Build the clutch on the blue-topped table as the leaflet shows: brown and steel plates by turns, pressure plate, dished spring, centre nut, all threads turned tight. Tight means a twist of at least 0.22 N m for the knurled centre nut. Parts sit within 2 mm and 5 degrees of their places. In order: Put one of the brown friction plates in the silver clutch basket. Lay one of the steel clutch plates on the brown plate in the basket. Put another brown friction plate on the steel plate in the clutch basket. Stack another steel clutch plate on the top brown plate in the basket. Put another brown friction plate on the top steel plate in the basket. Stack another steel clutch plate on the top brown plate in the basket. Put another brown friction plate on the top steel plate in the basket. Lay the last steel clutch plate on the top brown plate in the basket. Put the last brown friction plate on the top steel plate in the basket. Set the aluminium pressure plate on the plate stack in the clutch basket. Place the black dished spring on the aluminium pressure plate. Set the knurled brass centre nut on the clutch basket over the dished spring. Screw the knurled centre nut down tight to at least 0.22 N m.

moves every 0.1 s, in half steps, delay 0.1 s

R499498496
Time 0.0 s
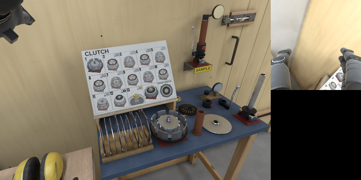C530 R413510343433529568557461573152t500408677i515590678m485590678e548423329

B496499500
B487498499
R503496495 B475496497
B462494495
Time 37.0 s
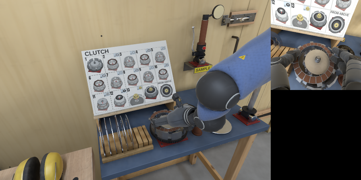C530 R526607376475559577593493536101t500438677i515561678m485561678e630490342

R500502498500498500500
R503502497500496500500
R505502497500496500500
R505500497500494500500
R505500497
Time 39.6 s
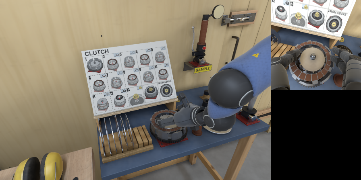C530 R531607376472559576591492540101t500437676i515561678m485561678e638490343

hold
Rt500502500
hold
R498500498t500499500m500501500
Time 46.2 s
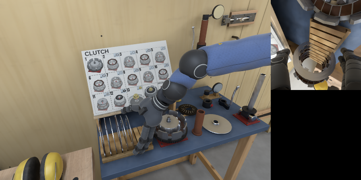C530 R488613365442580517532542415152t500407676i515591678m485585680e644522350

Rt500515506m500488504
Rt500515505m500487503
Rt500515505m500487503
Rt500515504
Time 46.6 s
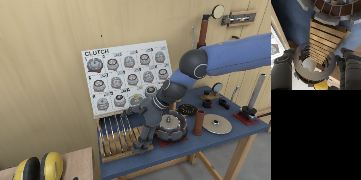C530 R488612365442579517532542415141t500421682i515591678m485577683e644522350

Rt500516504
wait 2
R501500496m500486503
R501496496
R501492496
R501488496
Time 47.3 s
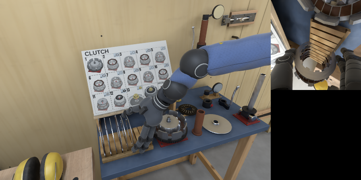C530 R488612365442579518532542415139t500423683i515591678m485579682e645522350

R499480496
R499470494
R500458492
R502446492
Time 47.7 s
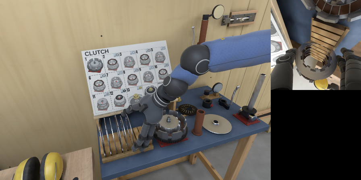C530 R488608364442579517532542415138t500425684i515591678m485580682e645520349

R502426490e510460494
R507412487503498497500e504444491
R520418492519486480500e483416486
R535442500538474461500e457400480
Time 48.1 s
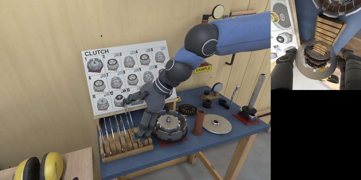C530 R490593362443580518534543416138t500425684i515591678m485580682e647512348

R542468505548468451500e438394474
R545486508551466448500e433402470
R551496512552464444500
R557502513552464442500
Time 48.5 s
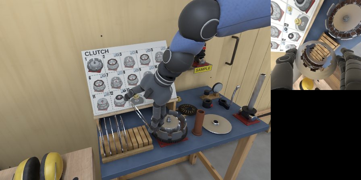C530 R499588365463586536566551445138t500425684i515591678m485581682e637491343

R560512514554466445500
R562520514554466445500
R565524513554466445500e422458472
R565524513554466443500
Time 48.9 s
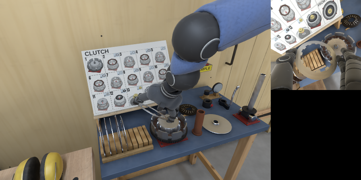C530 R512591369482577561592535483138t500425684i515591678m485581682e624478337

R565526513554466445500
R563532512551468448500e416498481
R547546509538476461500e407496475
R528556504524486475500e408506479
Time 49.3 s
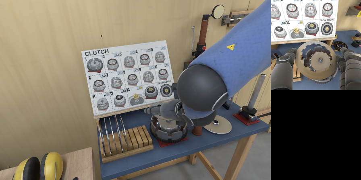C530 R525597373489556582599501513138t500425684i515591678m485581682e609473332

R510548500e436518492
R504536499503500495500
R502516498
hold
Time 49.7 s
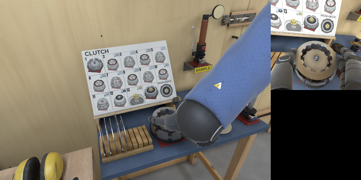C530 R528606374489551585598492517138t500425684i515591678m485581682e596475329

R499498496
hold
hold
R498500498500498500500
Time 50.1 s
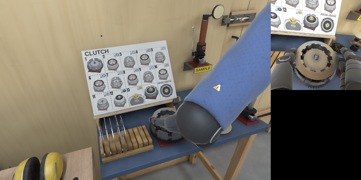C530 R528606374489551585598492517138t500425684i515591678m485581682e595475329

R499502496
R501502496500498498500
hold
hold
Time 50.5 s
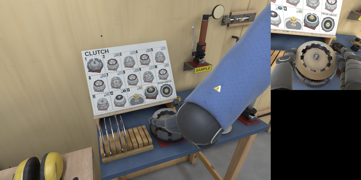C530 R528607374489551585598491518138t500425684i515591678m485581682e596476329

hold
Rt500506501m500492502
R499500496t500501500m500500501
Rt500498499i500502499m500501499
R498500498t500497499i500503498m500502499
Rt500496499i500504498m500502499
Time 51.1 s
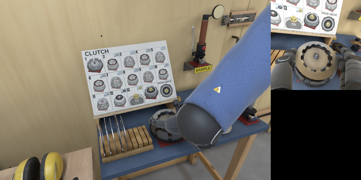C530 R528608373489551585598491518140t500424683i515591678m485583682e595476329

Rm500503499
Ri500502499
Rt500492496m500505497
Rt500489495m500507497
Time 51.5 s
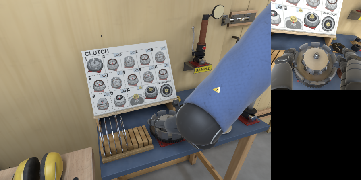C530 R528608374489551585598491518147t500420682i515595676m485585680e595476329

Rt500488494m500508496
Rt500491496
Rt500494497m500504498
hold
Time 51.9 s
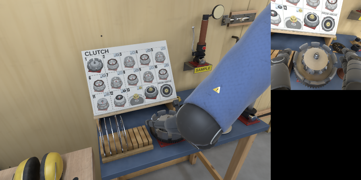C530 R528608374489551585598491518152t500407676i515595676m485592677e595476329

R498490498t500503501i500498501
R499474496t500507503i500495502m500498501
R493458496495504505500t500503502i500496502m500499501
R477450493480516514500t500502501m500499500
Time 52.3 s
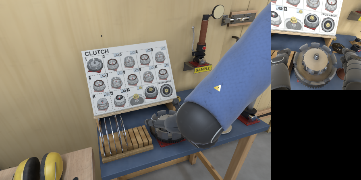C530 R528606373489551585598491518152t500408676i515593677m485594676e596475329

R457452490466528525500t500506502i500495502m500496502
R437464488451538536500t500512504i500491503m500492503
R429476486441544542500m500492503
R427482487438546545500t500493497i500503499m500501500e559534530
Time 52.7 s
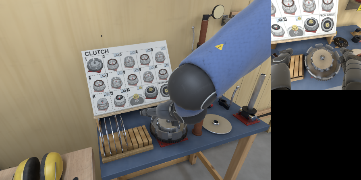C530 R518597371494571570599513495147t500417680i515585680m485588678e609472331

R427482487438546545500t500489496
R427482485438546545500i500506498
R425482485438546545500
R422484484438546545500
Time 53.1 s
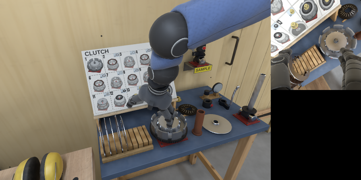C530 R505595368489590541586530458152t500409677i515589678m485590678e616478336

R420486484438546545500
R416486483438546547500
R420492484440544546500e541608536
R429500486448540539500e536608531
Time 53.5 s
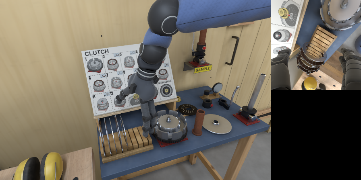C530 R488592363468594507556525421152t500408676i515590678m485590678e623495343

R447512488462530530500e532594524
R473528494479516518500e521570515
R492530498e510544509
R498518498
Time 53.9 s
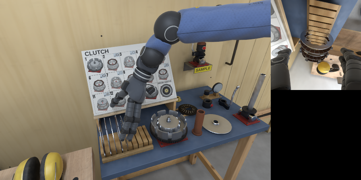C530 R477594361450586490534509406152t500408676i515590678m485590678e628512348

hold
hold
R498498498
R498506498
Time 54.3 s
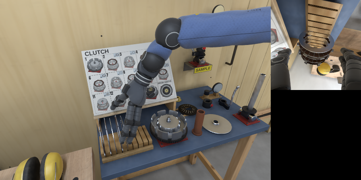C530 R477596361449585490534509406152t500408676i515590678m485590678e629514348

R498520498
R498540500
R498556502
R498560502502500498500
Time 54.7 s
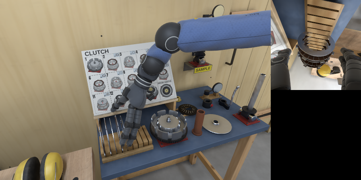C530 R477601361449585490534509406152t500408676i515590678m485590678e628517349

R498548500
R498528498
R499512496500500500500
hold
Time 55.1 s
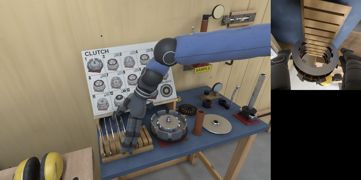C530 R477611362449586491534510406152t500408676i515590678m485590678e627523349

hold
R498496498
Rt500493496i500508496m500501498
Rt500504501m500488504
Rt500515506
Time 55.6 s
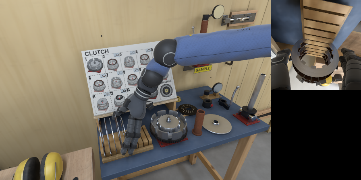C530 R477611362449586490534510406152t500405675i515594676m485590677e627523349

Rt500515506i500503499m500488504
Rt500515505m500488503
Rt500515505m500488503
Rt500515504m500487502
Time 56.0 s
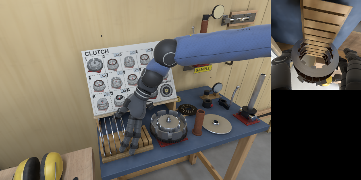C530 R477611362449586491534510406146t500420681i515599674m485578682e627523349

Rt500515504m500487503
Rt500515504
Rt500515504m500487503
Rt500516504
hold
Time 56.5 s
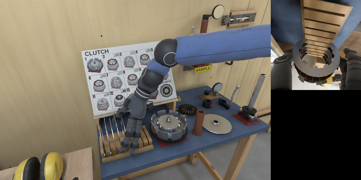C530 R477611362449586491533510406144t500422682i515599674m485579681e627523349

hold
R501498494
R503494495
R503490497498498502500
R501486496497498503500
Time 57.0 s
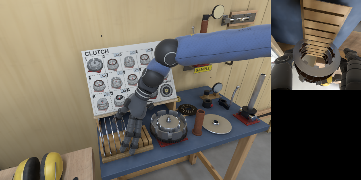C530 R477611362449586491533510406143t500424683i515599674m485580681e628523349

R501480496499498506500
R501472494499498506500
R502460492499500506500
R502448490e509478498
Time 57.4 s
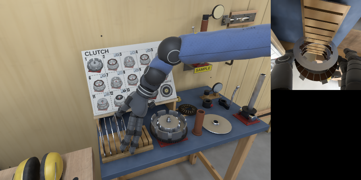C530 R477608362446584490533510406142t500425683i515599675m485581681e631523350

R503426488500498500500e507460495
R501404486e506448493
R502386482e504442491
R503374480e503436488
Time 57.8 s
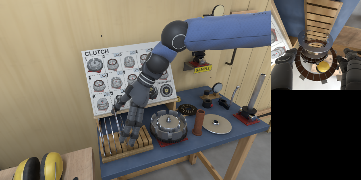C530 R478593360445583489533510406142t500425684i515599675m485582681e633515349

R504370481503496497500e497430485
R510378482510492494500e492416480
R524420493527476482500
R540468505546460471500
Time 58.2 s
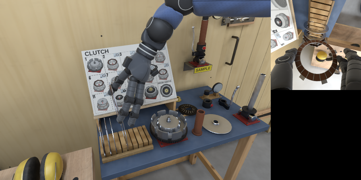C530 R480568357446584491536513408142t500425684i515599675m485582681e634500346

R544502512555452465500
R548510513557452464500
R550512514558452462500
R553514512560452462500
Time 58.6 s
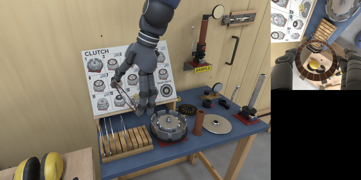C530 R491566360467594512570533436142t500425684i515599675m485582681e626475336

R553514512560452462500
R553516512560452462500e475442464
R558528515560450462500e480452469
R566544517557452464500e490470479
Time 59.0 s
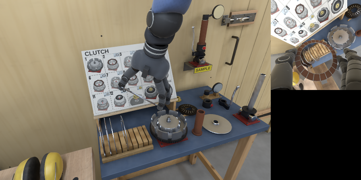C530 R500569364479590539591532474142t500425684i515599675m485582681e623465330

R575566521555454465500
R582588525552458469500
R584598525550460470500
R581600523545464473500
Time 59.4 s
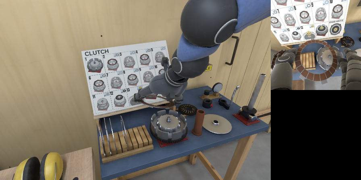C530 R515581370481573565598512515142t500425684i515599675m485582681e624462328

R558592513533474481500e514580546
R532582505519486488500e524606557
R510562500e525610553
R502540498502498498500
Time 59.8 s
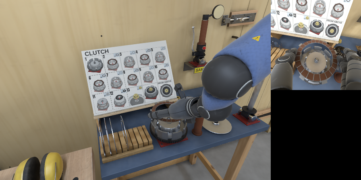C530 R527599374476560577593493535142t500425684i515599675m485582681e627477337

R501516496
R499504496502500500500
hold
R498498498
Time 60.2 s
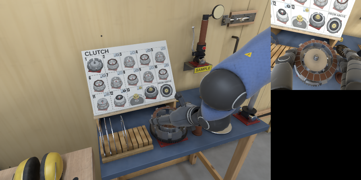C530 R528605374476559577593492536142t500425684i515599675m485582681e629485340

hold
R498504498
R498508498498498502500
R499506496
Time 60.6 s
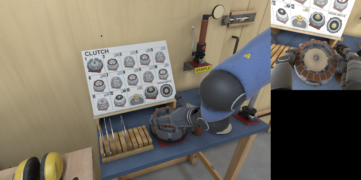C530 R528606374476559577593492535142t500425684i515599675m485582681e628486341

hold
hold
hold
R498500498t500506501m500492502
Rt500501500m500500501
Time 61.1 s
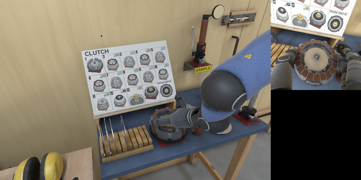C530 R528606374475559576593493536142t500425684i515599675m485582681e630487341

R500500498t500498499i500502499m500501500
R500500498t500497499i500503498m500502500
Rt500496499i500504498m500502499
Ri500501499
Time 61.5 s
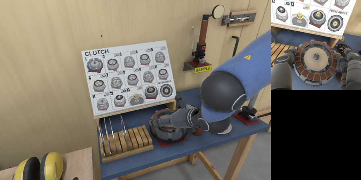C530 R528607374475560576593493536147t500423682i515600673m485585680e630487341

Rt500490496i500497501m500506497
Rt500488495i500495502m500508497
Rt500487494i500496502m500507497
Rt500491496i500497502m500505498
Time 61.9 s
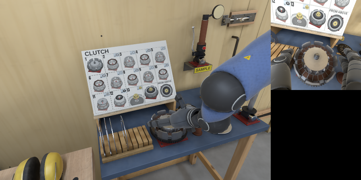C530 R528607374475560576593493536152t500410677i515598674m485592677e630487341

Rt500494497i500498501
hold
Ri500499500
Rt500503502i500497502m500497502
R499486496t500505502i500497501m500497501
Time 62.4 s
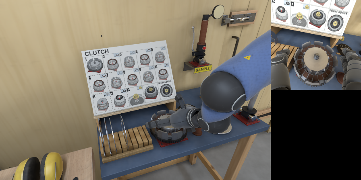C530 R528607374475560576593493536152t500404675i515595676m485594676e630487341

R497472495t500503501i500498501m500497501
R489454493492506506500t500503501i500497501m500496501
R476442488482516514500t500506502i500495502m500494502
R461446483467528527500t500499499i500500501m500500501
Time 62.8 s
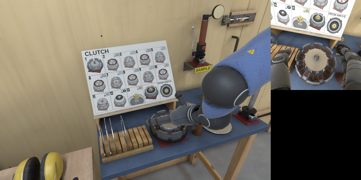C530 R527603374475561575594496535152t500409677i515592677m485591678e631484340

R443458479456538539500t500498500i500500501m500502500e512500501
R437468477449544544500t500496499e515512506
R434470475447544545500t500499500i500499500e520524511
R436472473446544547500e527538514
